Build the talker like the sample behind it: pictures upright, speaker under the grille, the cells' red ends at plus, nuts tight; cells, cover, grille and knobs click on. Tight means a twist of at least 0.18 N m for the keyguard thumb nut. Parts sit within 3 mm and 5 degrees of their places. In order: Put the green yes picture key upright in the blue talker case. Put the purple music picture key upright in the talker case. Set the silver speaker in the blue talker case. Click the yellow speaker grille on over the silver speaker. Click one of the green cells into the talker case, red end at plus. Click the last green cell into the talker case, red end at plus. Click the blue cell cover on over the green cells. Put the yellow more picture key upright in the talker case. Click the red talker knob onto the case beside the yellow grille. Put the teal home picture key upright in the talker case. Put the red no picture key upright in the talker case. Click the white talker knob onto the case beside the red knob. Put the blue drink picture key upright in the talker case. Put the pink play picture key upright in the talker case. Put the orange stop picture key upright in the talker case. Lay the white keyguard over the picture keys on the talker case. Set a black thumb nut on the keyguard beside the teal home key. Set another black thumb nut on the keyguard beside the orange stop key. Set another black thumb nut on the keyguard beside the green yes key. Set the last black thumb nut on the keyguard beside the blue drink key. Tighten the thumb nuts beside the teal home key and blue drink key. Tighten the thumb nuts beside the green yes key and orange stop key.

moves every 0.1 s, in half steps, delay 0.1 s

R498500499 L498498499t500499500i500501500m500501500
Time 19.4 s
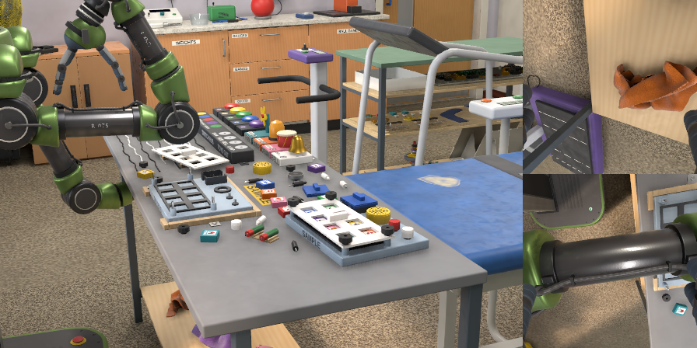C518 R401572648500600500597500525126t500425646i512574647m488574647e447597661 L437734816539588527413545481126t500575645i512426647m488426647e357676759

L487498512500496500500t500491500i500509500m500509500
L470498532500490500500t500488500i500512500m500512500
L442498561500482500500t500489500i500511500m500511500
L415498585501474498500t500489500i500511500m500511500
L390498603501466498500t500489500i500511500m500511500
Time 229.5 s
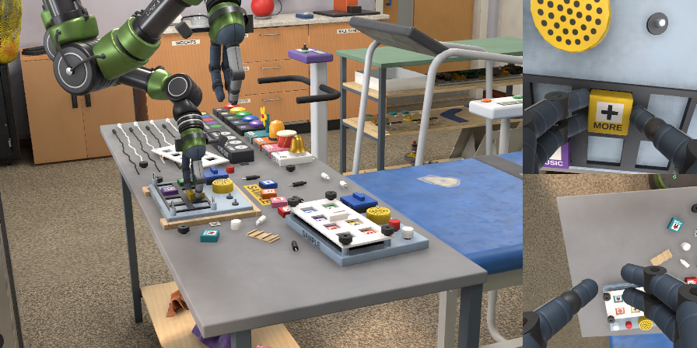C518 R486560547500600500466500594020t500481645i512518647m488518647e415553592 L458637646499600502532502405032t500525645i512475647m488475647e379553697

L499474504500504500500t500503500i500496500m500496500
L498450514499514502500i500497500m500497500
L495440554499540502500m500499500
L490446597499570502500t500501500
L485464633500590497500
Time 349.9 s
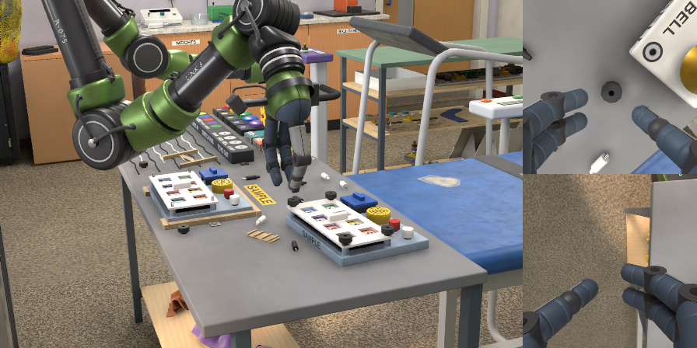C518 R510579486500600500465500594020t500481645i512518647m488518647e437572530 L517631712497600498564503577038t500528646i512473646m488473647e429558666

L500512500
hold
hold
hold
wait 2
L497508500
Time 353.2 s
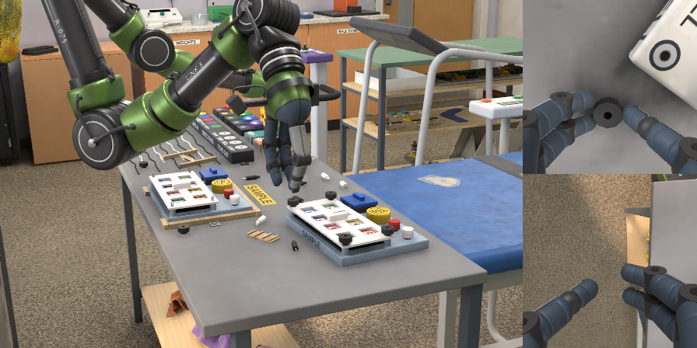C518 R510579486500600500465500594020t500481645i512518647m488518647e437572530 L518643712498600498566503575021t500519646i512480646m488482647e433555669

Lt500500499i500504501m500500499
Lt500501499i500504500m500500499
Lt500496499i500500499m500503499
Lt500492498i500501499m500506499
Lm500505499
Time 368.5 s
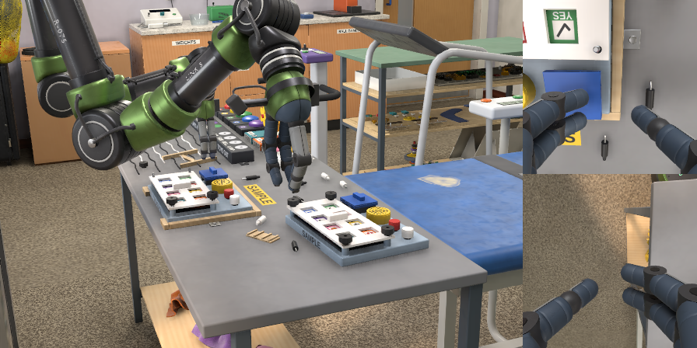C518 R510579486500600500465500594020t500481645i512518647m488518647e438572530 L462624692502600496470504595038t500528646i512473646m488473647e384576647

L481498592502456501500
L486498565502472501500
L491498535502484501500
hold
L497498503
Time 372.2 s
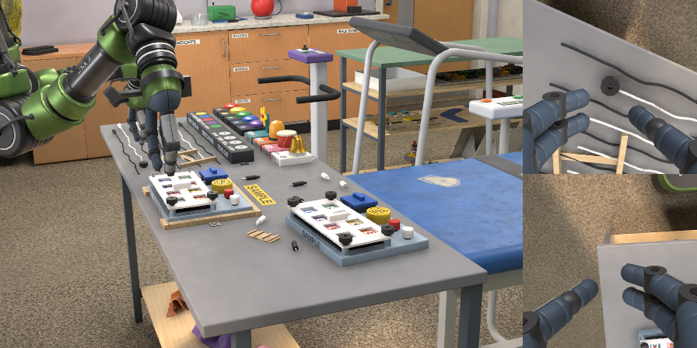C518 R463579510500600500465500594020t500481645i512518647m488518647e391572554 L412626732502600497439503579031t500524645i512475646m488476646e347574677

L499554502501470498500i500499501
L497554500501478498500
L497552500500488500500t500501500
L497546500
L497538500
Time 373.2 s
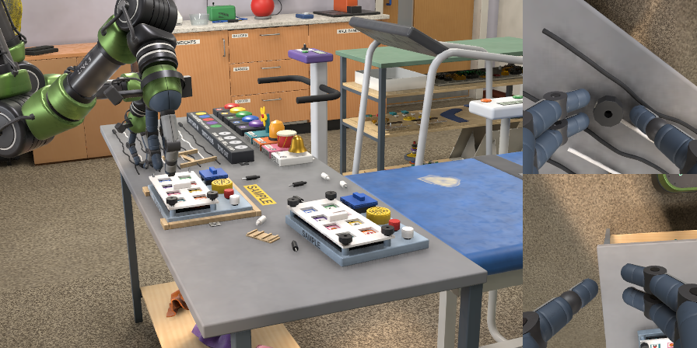C518 R463579510500600500465500594020t500481645i512518647m488518647e391572554 L413643732502600498426503567034t500526645i512475647m488475647e350573679

hold
Lt500499500i500501500m500501500
L497498500t500495500i500506500m500505500
Lm500505500
Lt500495500i500506500m500505500
L498500499t500495500i500506500m500505500
L498502499t500495500i500506500m500505500
Lt500495500i500506500m500505500
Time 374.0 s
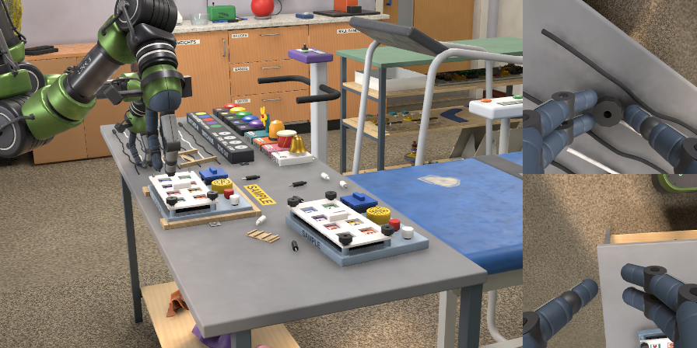C518 R463579510500600500465500594020t500481645i512518647m488518647e391572554 L412643732502600498426503567022t500520645i512481647m488481647e350573679

Lt500501500i500501500m500506500
Lt500497499i500503499m500502499
Lt500493498i500505498m500504498
Lm500502498
Lt500495498i500504499
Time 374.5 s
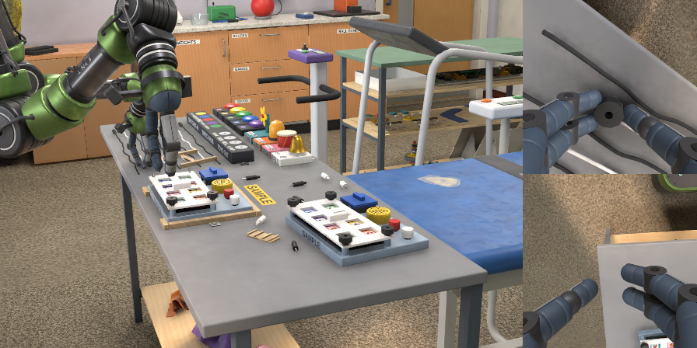C518 R463579510500600500465500594020t500481645i512518647m488518647e391572554 L412643732502600498426503567017t500518646i512484647m488484647e350573679

hold
Li500504498
hold
hold
L497498500m500503499
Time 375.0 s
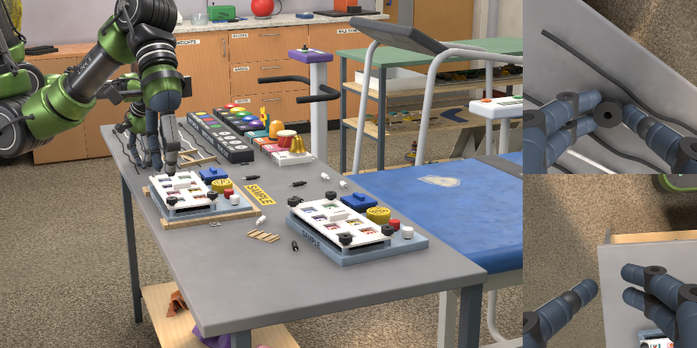C518 R463579510500600500465500594020t500481645i512518647m488518647e391572554 L412643732502600498426503567017t500518645i512484647m488483646e350573679

L497494500t500495499i500505499m500504499
L497486500
L500464500500502500500
L505444494500510500500t500495498
L527430465500532500500
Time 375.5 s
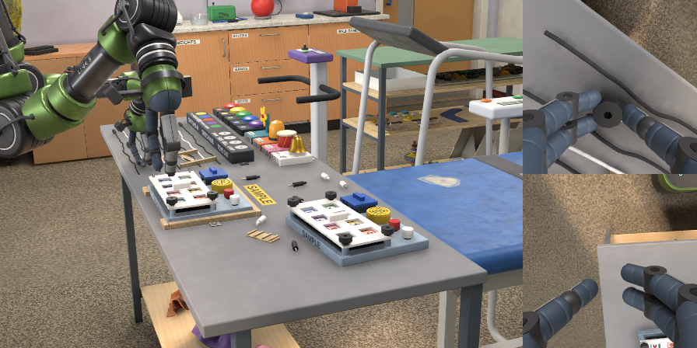C518 R463579510500600500465500594020t500481645i512518647m488518647e391572554 L412641732502600498426503567017t500518645i512484647m488483646e350574679

L552430434500554500500t500494498
L577444402500574500500
L590464387500586500500i500506498
L596478380500594500500
L596482380498596499500
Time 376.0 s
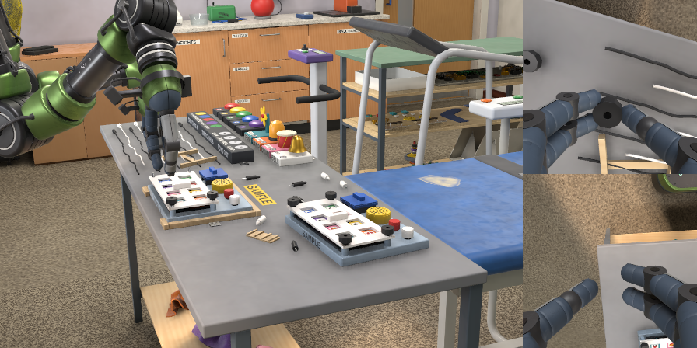C518 R463579510500600500465500594020t500481645i512518647m488518647e391572554 L422628720501600498453503588017t500517645i512484647m488483646e349574675

L596484380498596499500
L595484384498590499500
L587486393498578499500
L576488407498562499500
L551502435498540499500
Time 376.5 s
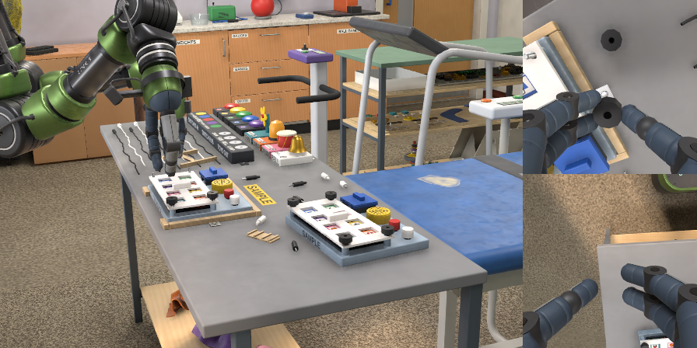C518 R463579510500600500465500594020t500481645i512518647m488518647e391572554 L445624690498600498528502596017t500517645i512484647m488483646e354573670

L529512464497522497500
L509514487
L503506497
hold
hold
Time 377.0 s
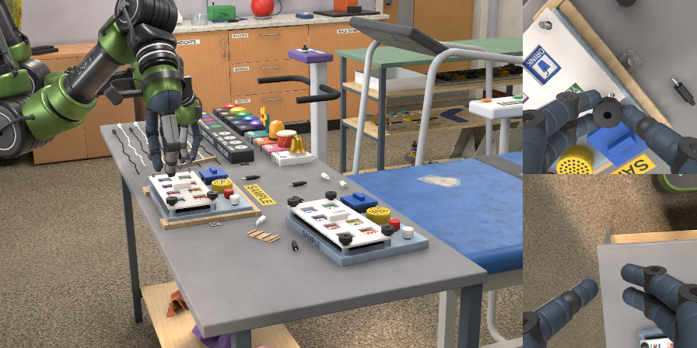C518 R463579510500600500465500594020t500481645i512518647m488518647e391572554 L451626681499600497545503589017t500517645i512484647m488483646e358572669

hold
L499504502
L500510503
L500514503
L500514503
L499514502
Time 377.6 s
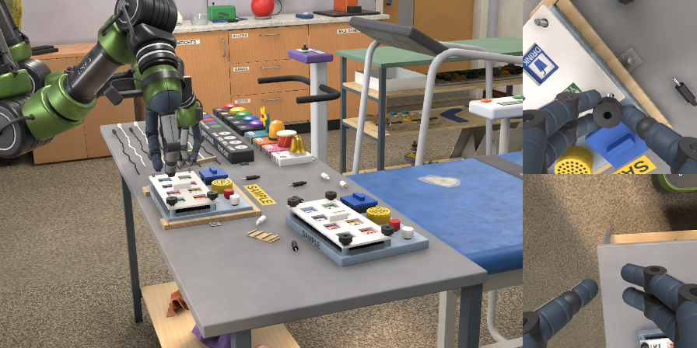C518 R463579510500600500465500594020t500481645i512518647m488518647e391572554 L452627681499600497545503589017t500517645i512484647m488483646e358572669

L499514502
L496514502
L496510502
L496510502
L496512502
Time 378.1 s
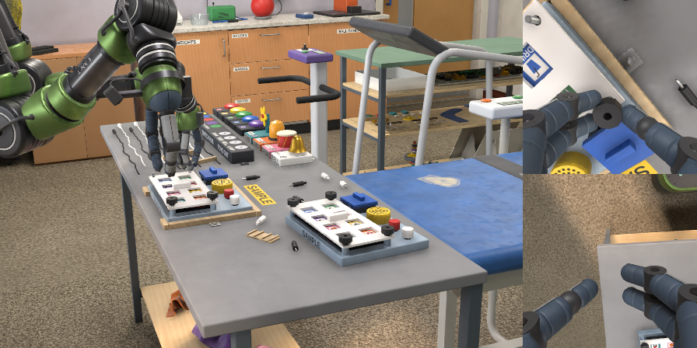C518 R463579510500600500465500594020t500481645i512518647m488518647e391572554 L452630681499600497545503589016t500517645i512484647m488484646e358572669

hold
hold
hold
L496502502
L496498502
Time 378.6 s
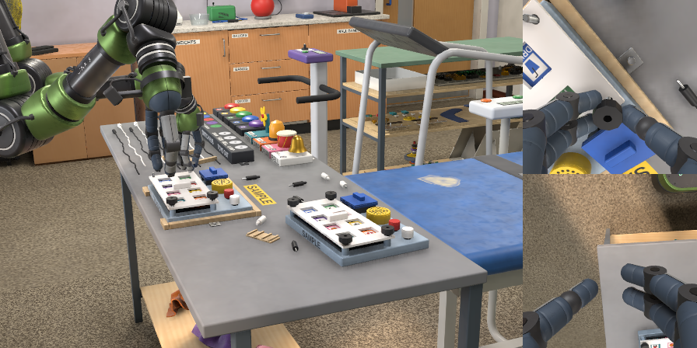C518 R463579510500600500465500594020t500481645i512518647m488518647e391572554 L452630681499600497545503589016t500517645i512485646m488484646e358572669

L496494502
L496490502
L496488502
L497488500
hold
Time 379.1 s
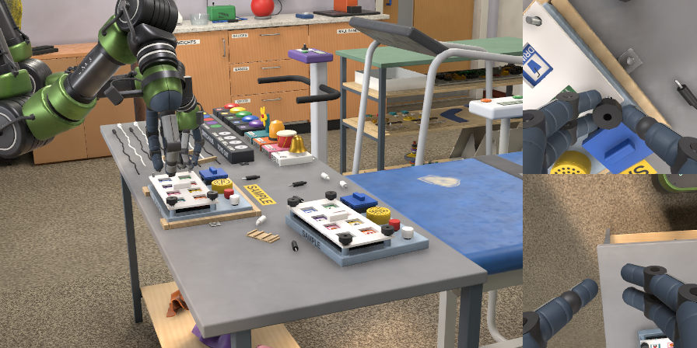C518 R463579510500600500465500594020t500481645i512518647m488518647e391572554 L452629682499600497545503589016t500517645i512484647m488483646e358572669

hold
hold
hold
L496506502
L494512500502500501500
L493514502
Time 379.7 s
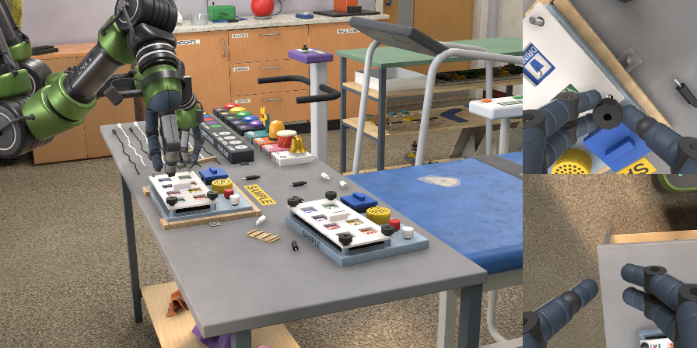C518 R463579510500600500465500594020t500481645i512518647m488518647e391572554 L452628681499600497545503589016t500517645i512484647m488483646e358572669

L496512502
L496508502
L497506500
hold
Lt500496499
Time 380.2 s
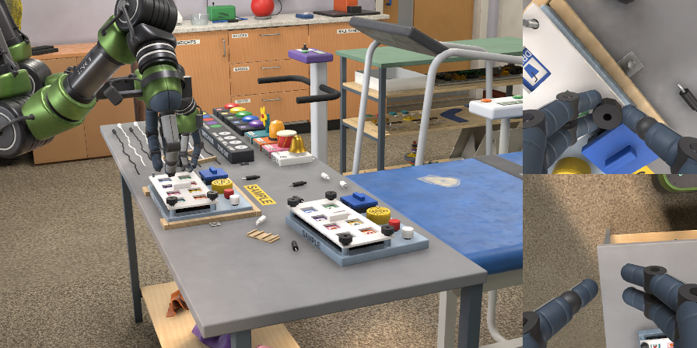C518 R463579510500600500465500594020t500481645i512518647m488518647e391572554 L452631682498600498545503589016t500517645i512484647m488483646e358572669

Li500504498m500503499
hold
Lt500496499
Lt500497499i500503499m500502500
Lt500499500i500501500m500501500
Lt500501500i500499500m500499500
L499496502t500502500i500498500m500498500
L496492502t500503500i500497500m500496500
L490478505t500504500i500496500m500495500
L477466512t500508500i500491500m500491500
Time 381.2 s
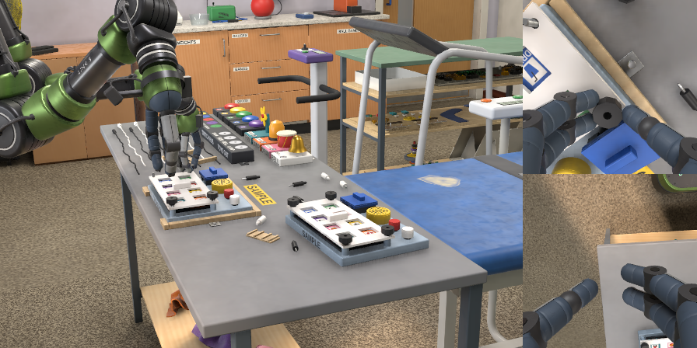C518 R463579510500600500465500594020t500481645i512518647m488518647e391572554 L452631682498600498545503589021t500520645i512482647m488481647e358572669

L441476534m500493500
L403496554t500505500
L384514564
L394520559498500499500
L426526542
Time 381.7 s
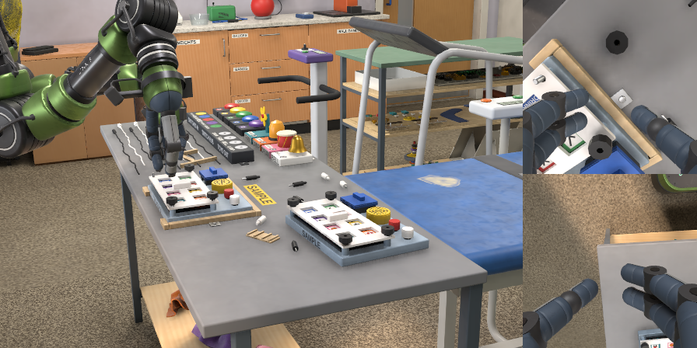C518 R463579510500600500465500594020t500481645i512518647m488518647e391572554 L441628688498600498545503589037t500527645i512473647m488473647e345575670

L459532523
L485524508
hold
L497502500
hold
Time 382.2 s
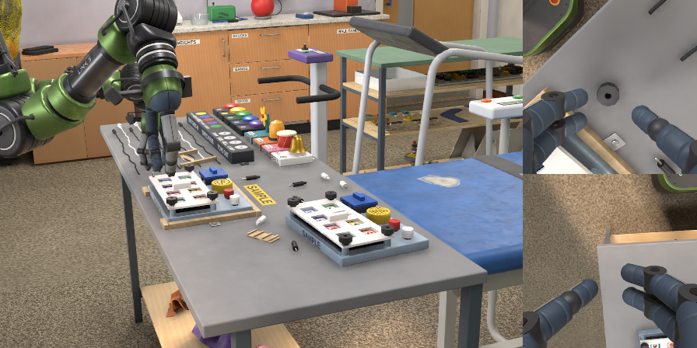C518 R463579510500600500465500594020t500481645i512518647m488518647e391572554 L429633695499600497545503589038t500528645i512473647m488473647e336576670

hold
L497510500
L497520500
L497528500
L497530500
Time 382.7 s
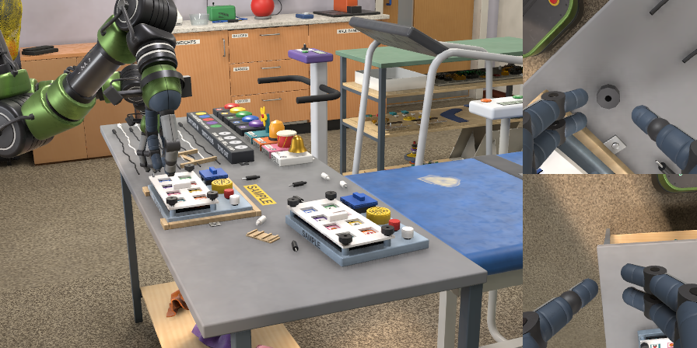C518 R463579510500600500465500594020t500481645i512518647m488518647e391572554 L428635695499600497545503589038t500528645i512473647m488473647e336576670

L497530500
L497530500
L497524500
L497516500
L497508500
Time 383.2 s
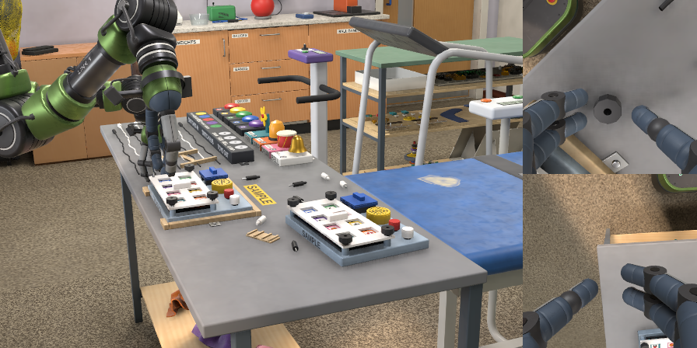C518 R463579510500600500465500594020t500481645i512518647m488518647e391572554 L428642695499600497545503589038t500528645i512473647m488473647e336576670

hold
hold
hold
L499498502t500496500i500505500m500505500
Lt500495500i500506500
Lt500495500i500506500m500505500
